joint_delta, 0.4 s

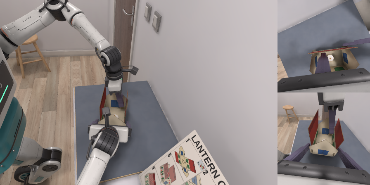R joints 84 46 -92 108 -77 38 -24, 484 -4 81, 18 75 -64, 97 -24 0, 121. L joints 122 19 -126 89 -66 61 44, 540 90 95, 20 -5 -98, -24 -97 0, 0. Torso joints 248. Camera 412 -449 679, 26 70 -67, 96 -24 13

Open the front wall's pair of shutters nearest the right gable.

R500497497497498502501494 L456514489532392429561501
